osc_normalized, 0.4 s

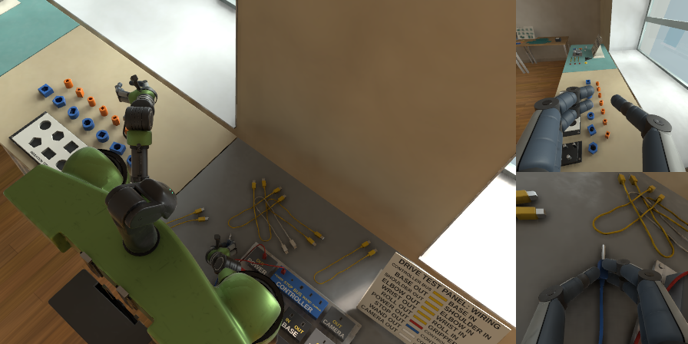R 403 131 11, 69 23 -69, 55 -78 29, 5, tips 0 -11 143, 12 9 144, -12 12 146. L 466 639 508, 15 92 -35, 98 -19 -8, 24, tips 0 21 145, 12 -19 146, -12 -20 147. Base. Camera -120 -361 1762, 42 30 -86, 64 -77 4

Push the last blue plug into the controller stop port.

[0.000, 0.000, 0.000, 0.000, 0.000, 0.000, 1.00, 0.000, 0.028, -0.011, 0.000, -0.008, 0.002, 0.000, -0.025, -0.016, 0.000, 0.000, 0.000, 0.000, 0.000, 0.000, 0.62, 0.000, 0.000, 0.000, 0.000, 0.000, 0.000, 0.000, 0.000, 0.000, 0.000, 0.000, 0.000]
